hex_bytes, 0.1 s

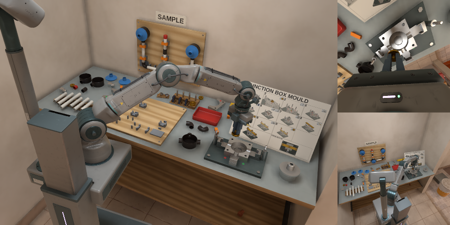R 359 873 1083, -1 100 -1, 61 0 -79, 11. Base. Camera 1868, 2 58 81, 100 -4 0

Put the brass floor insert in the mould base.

8138358E4809804816FFF800800800
